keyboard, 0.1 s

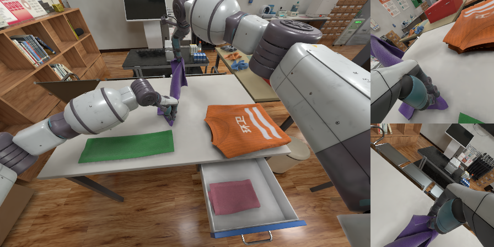R -43 307 793, 4 99 -14, -26 14 95, 0, tips 22 48 154, 29 67 154, 6 65 154. L -79 509 494, 0 100 -1, -58 0 -81, 0, tips 19 -52 152, 35 -59 154, 6 -60 153. Base. Head -6 49. Camera 1349, 0 75 66, 100 0 0

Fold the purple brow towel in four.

R> r2 L> s1
